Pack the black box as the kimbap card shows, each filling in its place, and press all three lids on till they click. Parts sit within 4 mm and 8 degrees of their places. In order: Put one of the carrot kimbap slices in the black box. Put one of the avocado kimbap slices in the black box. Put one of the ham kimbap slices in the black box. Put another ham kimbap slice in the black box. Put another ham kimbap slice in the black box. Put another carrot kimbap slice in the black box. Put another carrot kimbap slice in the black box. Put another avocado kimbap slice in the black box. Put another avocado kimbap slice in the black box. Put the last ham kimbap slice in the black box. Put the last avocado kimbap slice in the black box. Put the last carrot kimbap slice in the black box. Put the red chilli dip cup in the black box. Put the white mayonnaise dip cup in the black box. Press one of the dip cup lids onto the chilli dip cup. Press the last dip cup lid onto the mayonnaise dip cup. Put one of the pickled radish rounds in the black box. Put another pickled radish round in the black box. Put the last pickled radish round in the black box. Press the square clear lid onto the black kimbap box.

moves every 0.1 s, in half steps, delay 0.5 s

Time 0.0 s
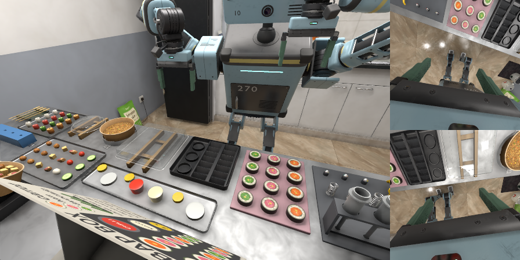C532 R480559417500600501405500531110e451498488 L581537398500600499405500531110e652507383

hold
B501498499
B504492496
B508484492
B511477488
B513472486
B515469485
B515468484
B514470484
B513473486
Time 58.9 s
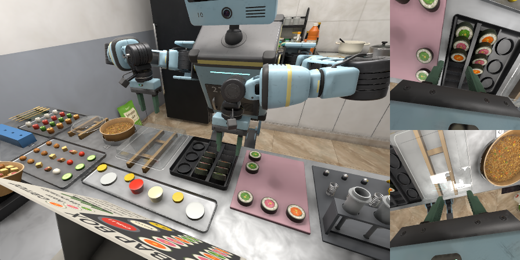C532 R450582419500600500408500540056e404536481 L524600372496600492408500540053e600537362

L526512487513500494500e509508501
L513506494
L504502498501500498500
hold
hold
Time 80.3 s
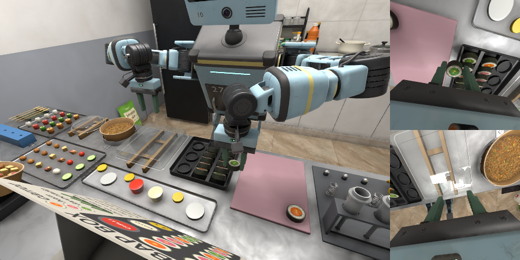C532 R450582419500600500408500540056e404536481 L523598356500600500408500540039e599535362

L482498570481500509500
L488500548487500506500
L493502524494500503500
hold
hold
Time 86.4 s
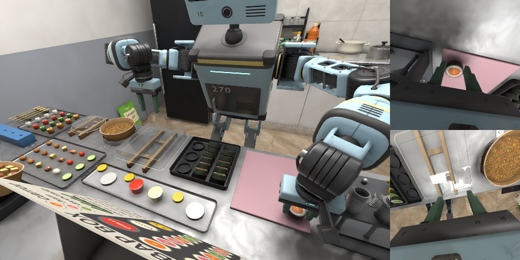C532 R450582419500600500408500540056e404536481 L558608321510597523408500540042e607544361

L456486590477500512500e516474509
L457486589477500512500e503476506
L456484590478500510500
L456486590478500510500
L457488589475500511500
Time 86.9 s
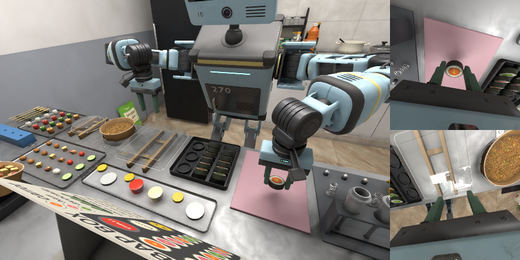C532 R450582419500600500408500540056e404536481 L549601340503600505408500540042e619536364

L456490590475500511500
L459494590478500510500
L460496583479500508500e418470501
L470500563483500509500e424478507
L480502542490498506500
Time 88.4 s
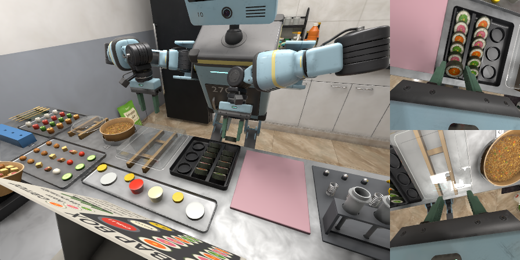C532 R450582419500600500408500540056e404536481 L527599388483591462408500540042e595523365

R499510467497500501500 L502502501
R499516439496500502500 L500488500e503486502
R498522417494500503500 L501472498e509478505
R497526406494500503500 L510456494503500499500e532468505
R495526402494500503500 L523446488507500500508e556466507
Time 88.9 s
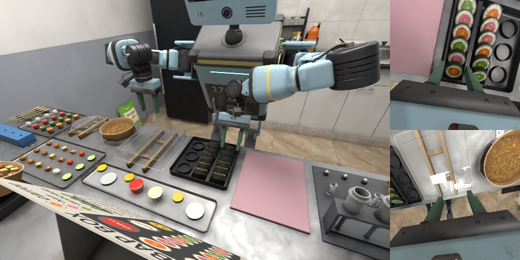C532 R450582418500600500408500540056e404536481 L527608388483591461409500540048e591530363

R496526400492500502500 L548450477514498496500
R496524400492500502500 L570460467518500492500
R498526401494500503500 L582466460522500490500
R498526401492500505500 L586466456522500490500
R496526400491500504500e542508437 L588468457524500491500e612512534
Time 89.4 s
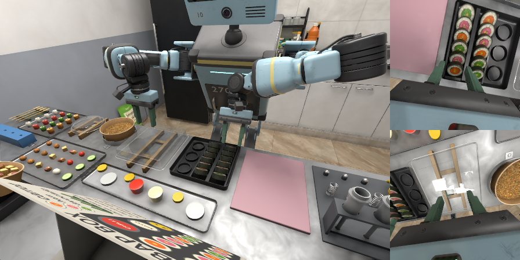C532 R449588398498600496408500540056e408536468 L528601387484591462409500540051e594526364

R496526400492500502500e546508437 L588468457524500491500e596512538
R496530405492500502500e550516439 L587468458523500488500e584516535
R497536415494500503500e549522445 L582470460520500489500e563518530
R496532435494500503500 L562476469517500491500e542512523
R498522460 L542484480510500494500
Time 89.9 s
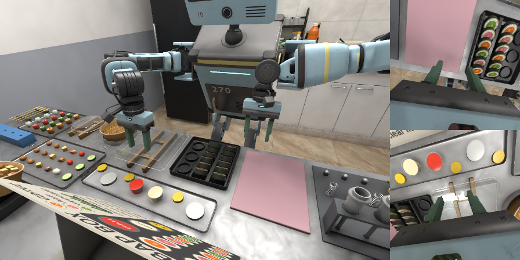C532 R447595371495599490408500540056e417540449 L549590377491598480408500540056e625524368

R497510482 L519492491505500496500
hold
R499500497
hold
hold
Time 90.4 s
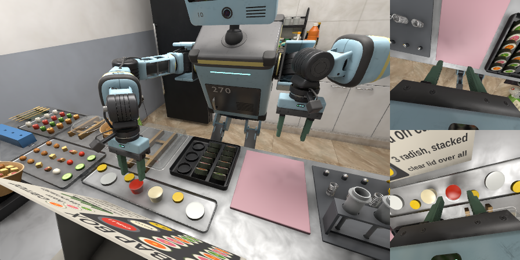C532 R446604350493599485408500540056e429544433 L570583367499600499408499540056e646529377

R503516502
R505530503500500500497
R503530502
R500520500
R500512500500500500497
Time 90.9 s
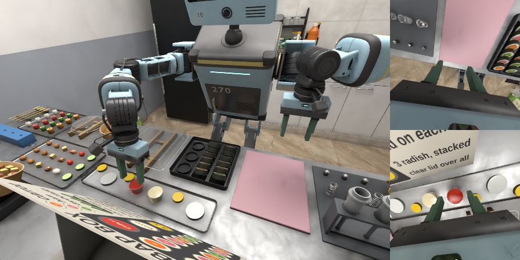C532 R446605348493599484408500540056e431545431 L571582366500600500408500540056e647529378

hold
hold
R500500500500500500497
hold
R500500500500500500497
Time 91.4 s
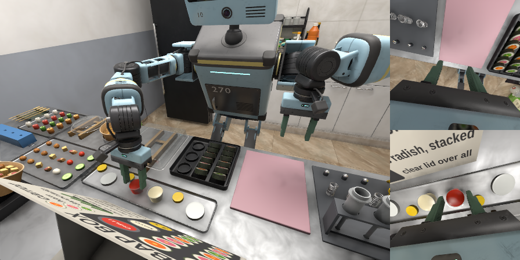C532 R447611348493599485408500540049e431548431 L571582366500600500408500540056e647529378

hold
R500498500
R500488500
R502476501
R509458505
R519442511
R536436521e494460510
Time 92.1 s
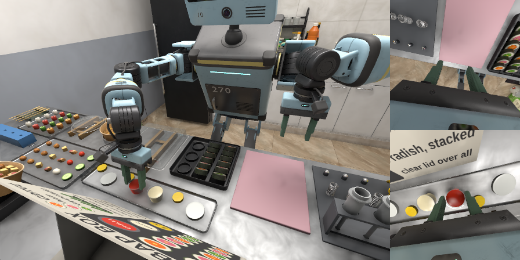C532 R447611348493599484408500540046e431549431 L571582366500600500408500540056e647529378

R553442531e495462509
R566454539e495468509
R574470544e500478504
R578486546e500484504
R579506547e503496499
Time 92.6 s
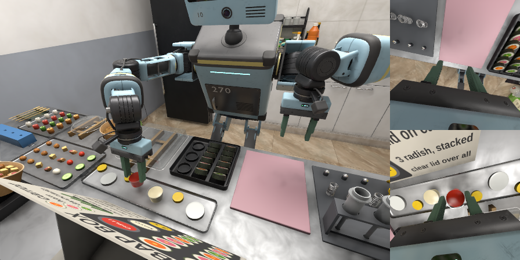C532 R449602349493599484408500540046e431545432 L571582366500600500408500540056e647529378

R575516542e509496493
R568526538
R548528528
R528524519
R514512508
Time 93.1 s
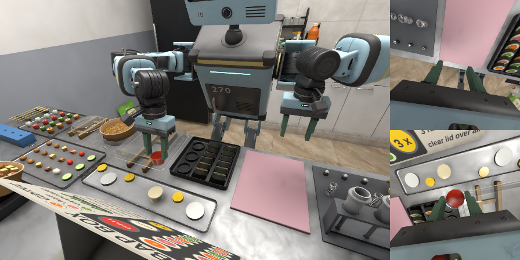C532 R467591360493598484409500540046e430537434 L571582366500600500408500540056e647529378

hold
hold
R500500500
R500504500
R500522500
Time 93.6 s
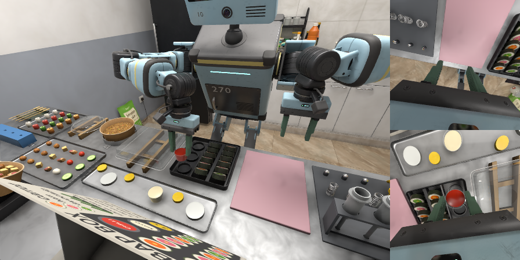C532 R483597369493598484409500540046e432538432 L571582366500600500408500540056e647529378

R498540499
R498550499
R500550500
R500536500
R500520500499500502506
R500508500
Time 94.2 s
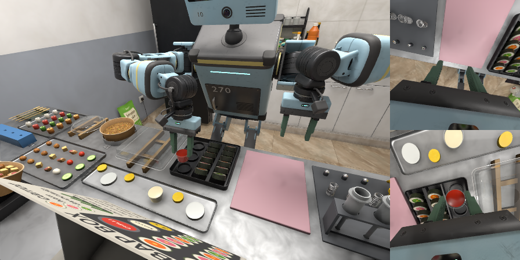C532 R483600369493599484409500540046e432539432 L571582366500600500408500540056e647529378

R500500500
R500488500
R498476499
R495458492e502476501
R488446481500500500504e504466500
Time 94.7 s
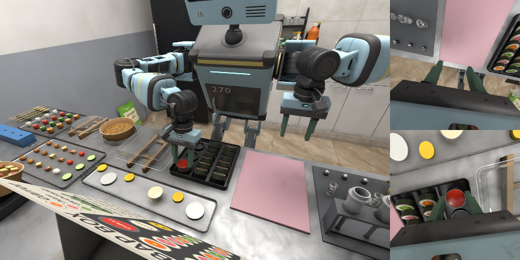C532 R483610369493598484408500540052e432545431 L571582366500600500408500540056e647529378

R476450462
R462464443
R452484428
R448506423
R450522424e533516475
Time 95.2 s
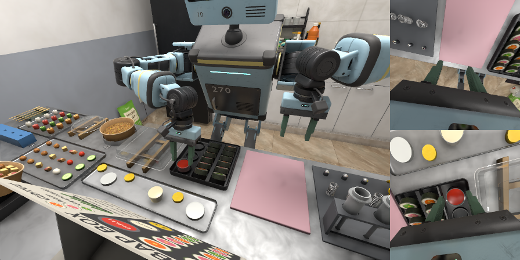C532 R483605368493598484408500540052e432542431 L571582366500600500408500540056e647529378

R453532430498500499500
R464528446
R476522465
R490510482
hold
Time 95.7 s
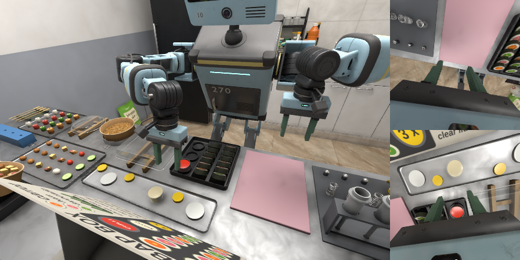C532 R472598352493599485408500540056e437541428 L571582366500600500408500540056e647529378

hold
hold
R498516499
R498532499500500500497
R500534500
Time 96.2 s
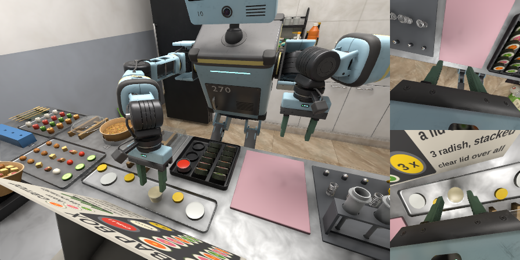C532 R464604340494599484408500540056e444546422 L571582366500600500408500540056e647528378

R500522500500500500497
R500510500
hold
hold
R500500500500500500497
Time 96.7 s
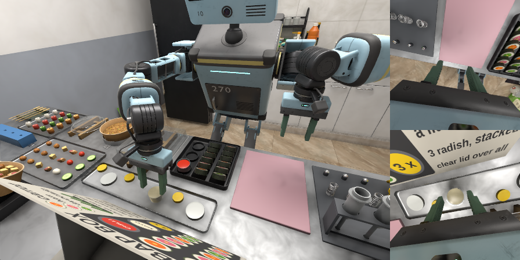C532 R463608340493598484408500540053e444548422 L571582366500600500408500540056e647528378

R500500500500500500496
R500500500500500500497
hold
R500498500
R500486500
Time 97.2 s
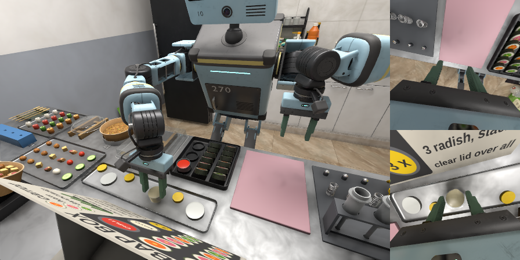C532 R463611340493598484408500540050e444549422 L571582366500600500408500540056e647528378

R501470503
R509452517
R517438531e476458516
R528434551e468454523
R539440567e462456529
R547456578
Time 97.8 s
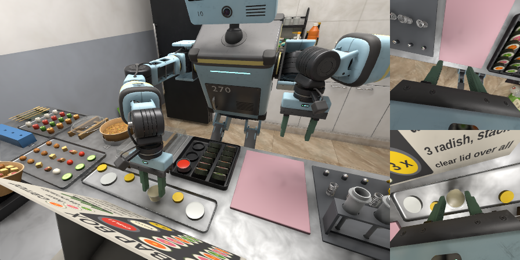C532 R463609340493598484408500540046e444549422 L571582366500600500408500540056e647528378

R552476586
R551496590
R551510590e479490520
R553524587
R550530580
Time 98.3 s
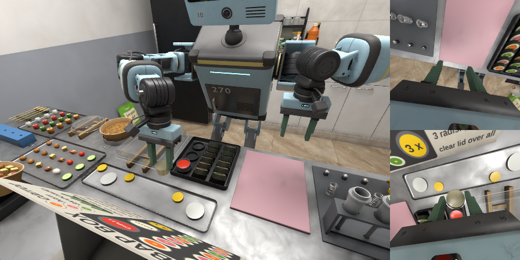C532 R471593353493598483408500540046e437539428 L571582366500600500408500540056e647529378

R537530563
R524520542
R513512521
R504504505502500501500
hold
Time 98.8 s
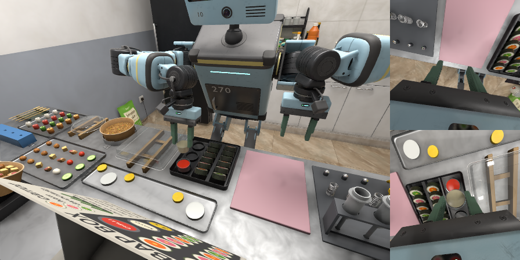C532 R485594377493598483408500540046e430535435 L571582366500600500408500540056e647529378

hold
R500520500
R501542498
R499552497e500522496
R498548499
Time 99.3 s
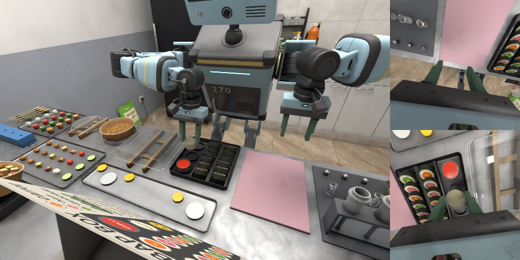C532 R490598384493598484409500540046e429537435 L571582366500600500408500540056e647529378

R500534500
R500520500500500500506
R500508500
hold
hold
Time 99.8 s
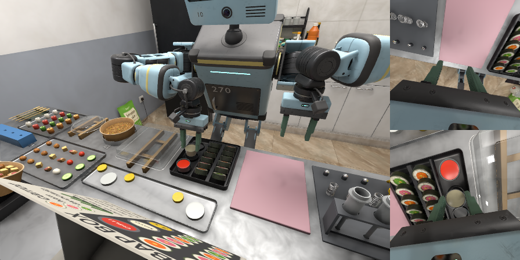C532 R490606384493599484409500540046e429541434 L571582366500600500408500540056e647529378

R500498500
R500488500
R501476498
R501462491
R500456479498500499511
R503466451497500501500
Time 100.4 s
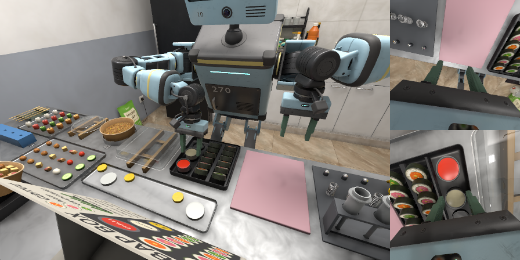C532 R490610384493599484409500540052e429543433 L571582366500600500408500540056e647529378

R504482426e535490472
R504492410496500502500e546496465
R506496404495500501500e553502461
R505500401495500501500
R505504401495500501500
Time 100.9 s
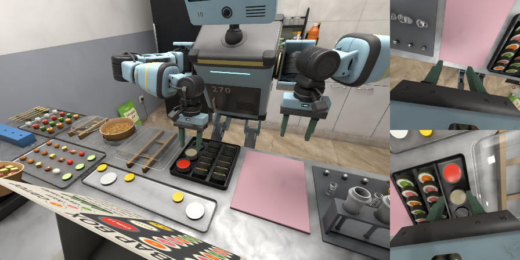C532 R490602381493598483409500541060e430540434 L571582366500600500408500540056e647529378

R507514402495500501500
R506524404495500501500
R505530412495500501500
R504532421495500501500
R503528437
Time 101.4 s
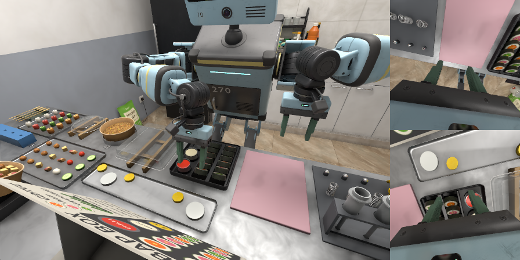C532 R491600355491598481409500541063e442540424 L571582366500600500408500540056e647529378

R501520454496500502500
R501512475
R501506491
hold
hold
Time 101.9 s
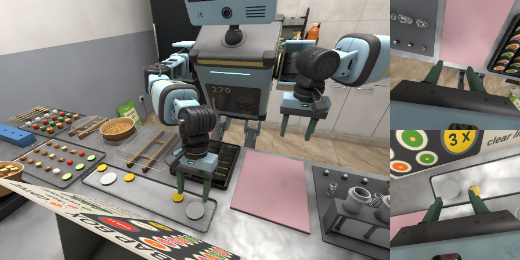C532 R492607331491597478409500541063e463548414 L571582366500600500408500540056e647529378

R500516500
R502530501500500500494
R502530501
R500520500
hold
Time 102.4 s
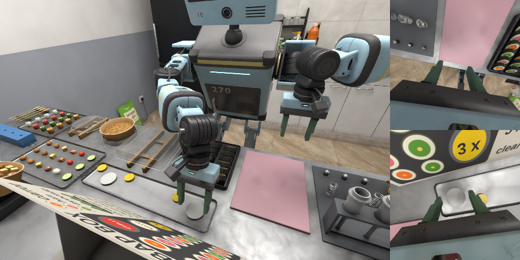C532 R492609327490597476409500541063e472551412 L571582366500600500408500540056e647529378

R500502500
R500500500500500500460
R500500500500500500460
R500500500500500500490
R500500500500500500490
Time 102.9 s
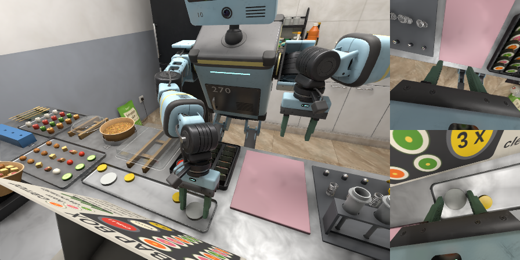C532 R493616327490597477409500541057e473554412 L571582366500600500408500540056e647529378

R498498499500500500490e499492502
R500488500e500484500
R500472504
R495458520
R491452539
R485456561
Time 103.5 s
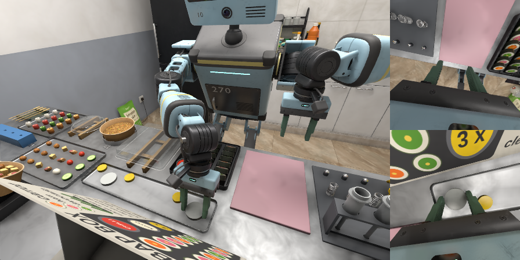C532 R493616327490597476409500541052e473554412 L571582366500600500408500540056e647529378

R480464577
R478472589
R477480598e413470546
R476490600e421476548
R474502599e427488550
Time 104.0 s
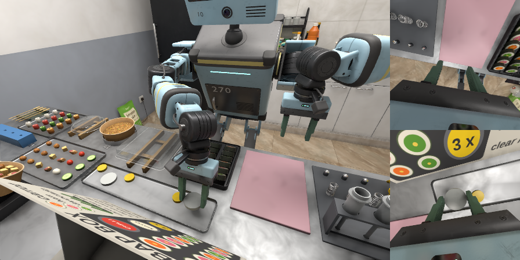C532 R492607331489596476409500541052e464547414 L571582366500600500408500540056e647529378

R480512581e447496539
R486512555
R494510529
hold
R499502502
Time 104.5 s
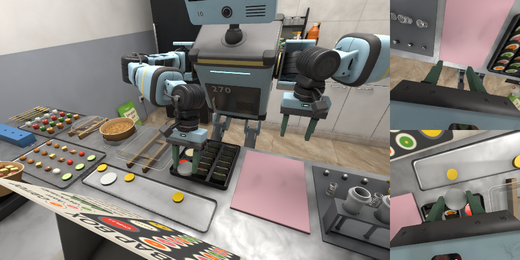C532 R486600355490596475409500540052e440539426 L571582366500600500408500540056e647529378

hold
hold
R500512500
R500528500
R500532500
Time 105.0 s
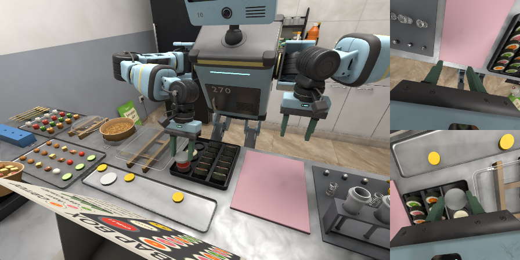C532 R483602369490597476409500541052e431539432 L571582366500600500408500540056e647529378

R500526500
R500518500
R500514500
R500512500
R500516500
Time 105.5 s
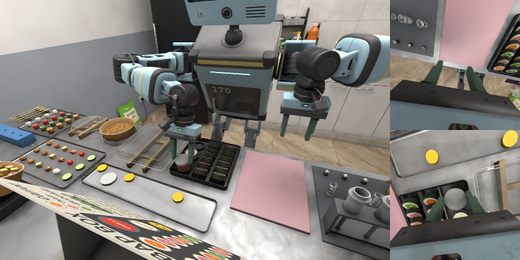C532 R483606369490597477409500541052e431541432 L571582366500600500408500540056e647529378

hold
R500514500
R500508500
R500498500
R500490500
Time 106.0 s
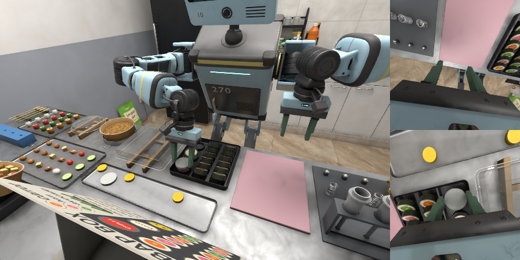C532 R483609369490597476409500541052e431543432 L571582366500600500408500540056e647529378

R500484500
R499488502
hold
R500498500
hold
hold
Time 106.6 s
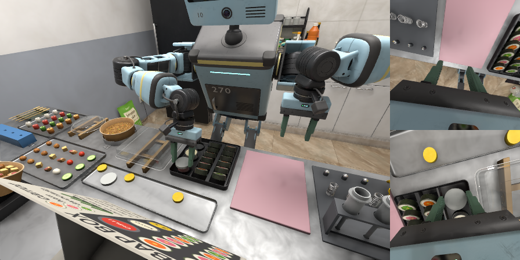C532 R483608369490597476409500541052e431543432 L571582366500600500408500540056e647529378

hold
R500504500
R502508501
R503510502
R503508499500500500510
R503506499500500500507
R500502500
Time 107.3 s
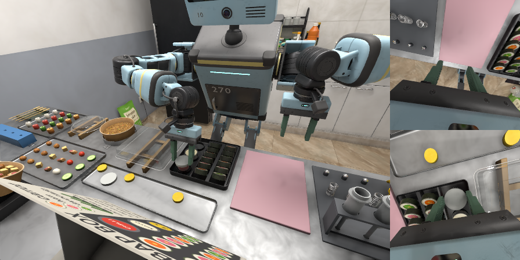C532 R483607369490597476409500541052e431542432 L571582366500600500408500540056e647529378

hold
R500498500
R500488500e503488499
R500476500e502480501
R493458500e496476507
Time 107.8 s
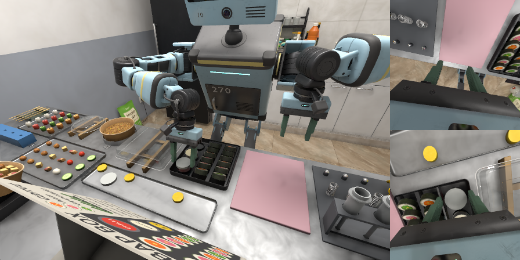C532 R483609369490597476409500541059e431544432 L571582366500600500408500540056e647529378

R480446498500500500504e488474512
R457452494e480480523
R433468491503500499500e471490529
R415484487505500499500e466500534
R407494485e469504533
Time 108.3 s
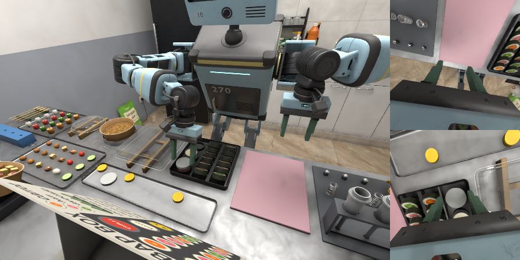C532 R483605369490597477409500540059e431541432 L571582366500600500408500540056e647529378

R404502485503500499500e469508533
R401502486504500498500e472510528
R404506485504500498500e480510523
R406514486503500499500e484510519
R409524486503500499500
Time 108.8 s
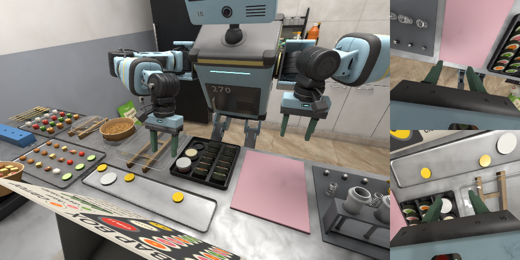C532 R467596367491597479409500541063e425537438 L571582366500600500408500540056e647528378

R411534485503500499500
R415542487503500499500
R424542488
R444536493502500501500
R464524495
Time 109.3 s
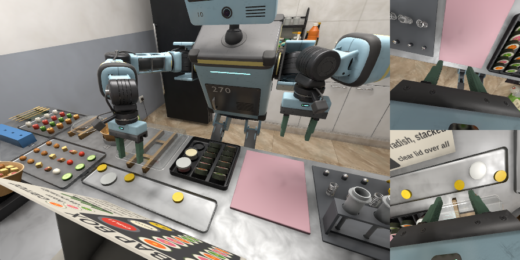C532 R440598363492598482408500540063e419540446 L571582366500600500408500540056e647529378

R483510497
hold
hold
hold
R501516498
